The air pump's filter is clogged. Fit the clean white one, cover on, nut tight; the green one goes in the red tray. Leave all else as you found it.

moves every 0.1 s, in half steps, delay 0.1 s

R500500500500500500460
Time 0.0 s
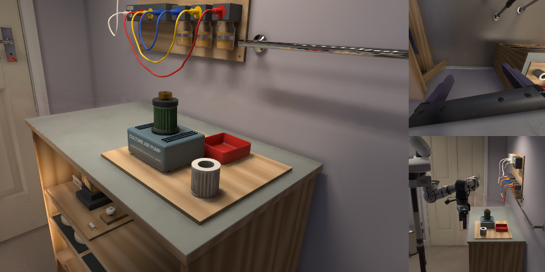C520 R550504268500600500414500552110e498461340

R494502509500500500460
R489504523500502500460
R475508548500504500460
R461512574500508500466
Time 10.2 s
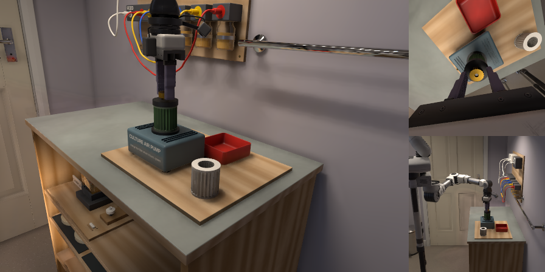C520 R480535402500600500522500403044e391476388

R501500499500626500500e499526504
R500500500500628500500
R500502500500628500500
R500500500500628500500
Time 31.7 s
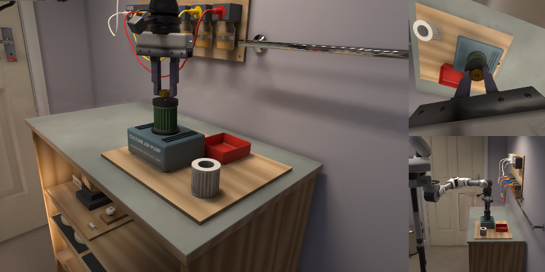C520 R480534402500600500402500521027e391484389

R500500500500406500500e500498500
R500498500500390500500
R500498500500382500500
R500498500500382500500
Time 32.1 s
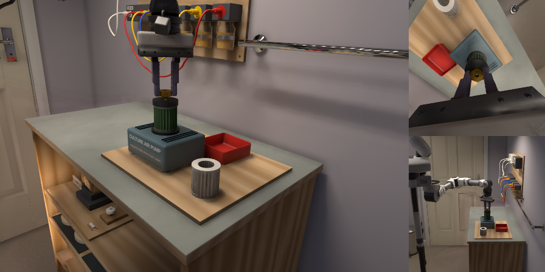C520 R480534402500600500412500452027e391482389

R500498500500382500500
R500498500500382500500
R500496500501380499500
R500496500501380499500
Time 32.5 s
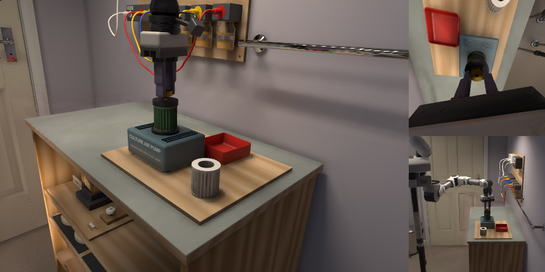C520 R480534402500600500475500403027e391479388

R500496500500380500500
R500496500500380500500
R500496500501380499500
R500494500501382499500
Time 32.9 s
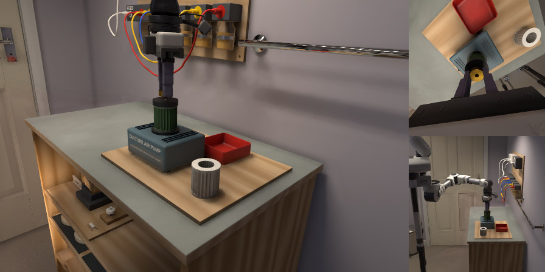C520 R480534403500600500555500416027e391475388

R500494500500382500500
R500494500500382500500
R501494499500380500500e500478494
R501494499500380500500
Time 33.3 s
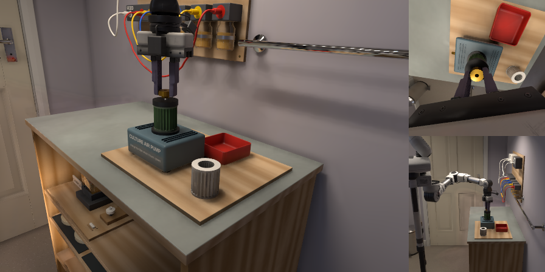C520 R480534402500600500599500483027e391470387

R500498500500380500500
R499498499500382500500
R499498499500382500500
R500498500500382500500
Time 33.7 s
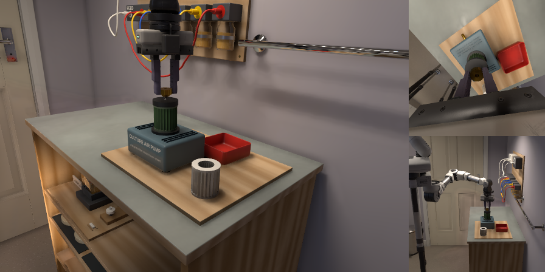C520 R480533402500600500579500561027e392464385

R500500500500394500500e507474493
R500500500500412500500
R500500500500448500500
hold
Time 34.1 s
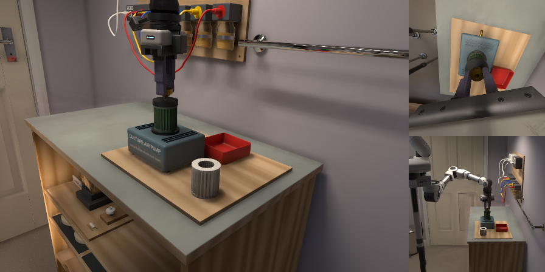C520 R480533402500600500530500595027e393459384

R500498500500496500500
hold
hold
R500486500
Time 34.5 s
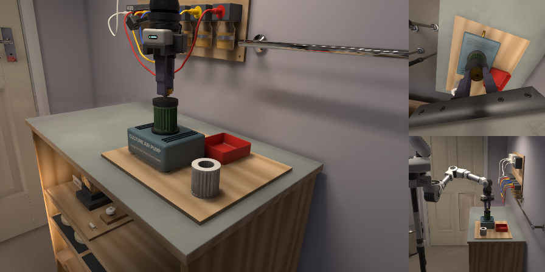C520 R480533402500600500528500596027e393459384

R499470501500502500500
R487460510500506500500e486506497
R471460524500512500500e472526500
R447476546500520500500e458530495
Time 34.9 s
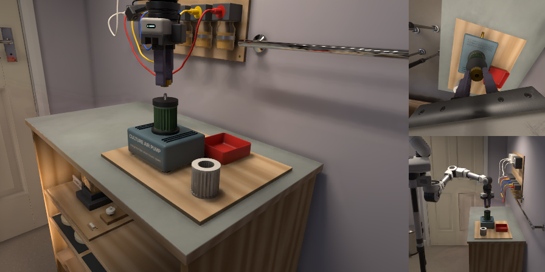C520 R478526405501600500532500595027e390460383

R426490564499528501500e450526488
R413502575499532501500e446526484
R410508577500536500500e449528484
R415528573501540501500e455532486
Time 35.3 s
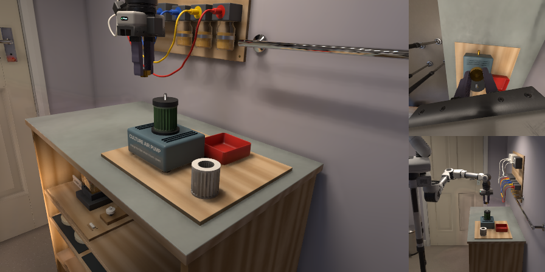C520 R462526418500600499552500586027e380466380

R423550565501546501500e465542493
R443580550501546501500
R461602534501544499500
R480614517500542500500
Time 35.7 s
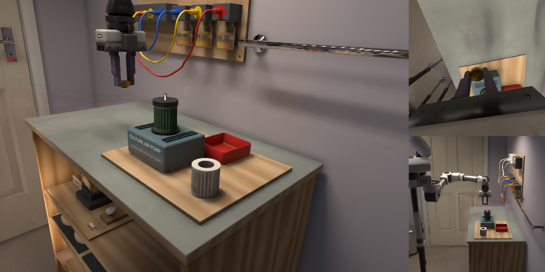C520 R449540429500600500575500566027e374476379

R492616506500538500500
R500614500501534501500
R501606499501530499500
R501580499501522499500
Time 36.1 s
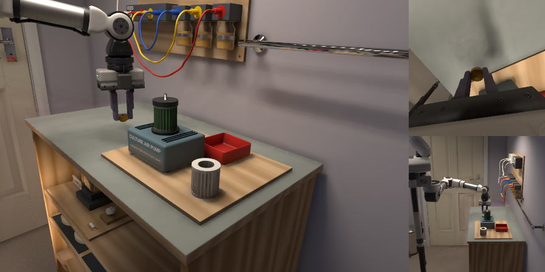C520 R448563430500600500589500545027e374488381

R500556500500512500500
R500536500500506500500
R501528499500502500525
R500516500
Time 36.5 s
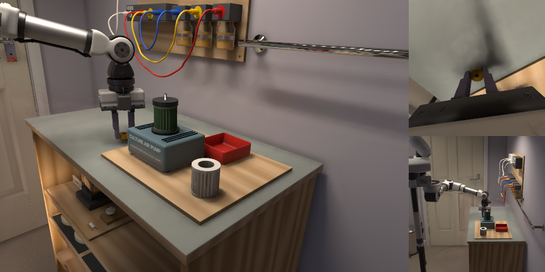C520 R448572430500600500592500540027e374492382

R500506500
hold
hold
hold
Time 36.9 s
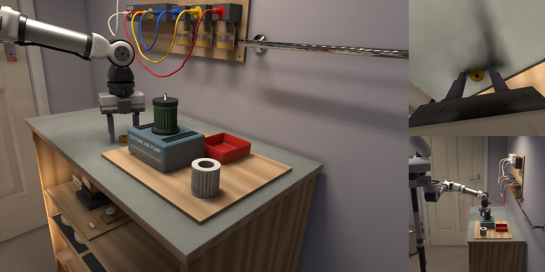C520 R448573430500600500592500540052e375493382

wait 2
R500486500
R500470500500502500500
R500442500500510500500
R500418500500518500500
R500400500500526500500e493456493
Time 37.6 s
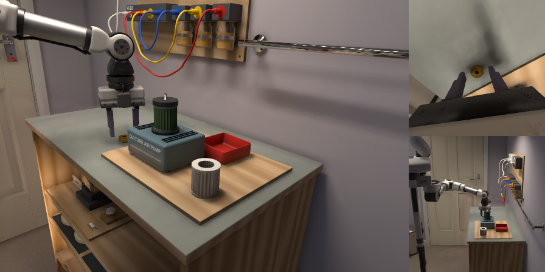C520 R448565430500600500593500536052e374487381

R500394500500532500500
R506392494500536500500
R515394487500538500528
R535408470499542501500
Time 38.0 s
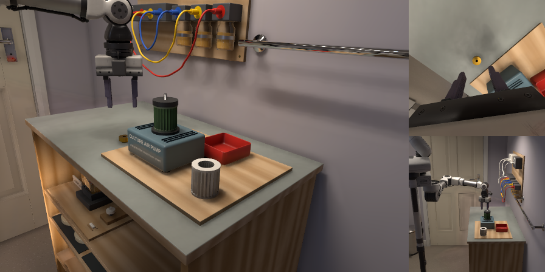C520 R449544429500600500599499514052e373477379

R555424456499544501500
R570450443500542500500
R578472434500540500500
R581490428500536500500
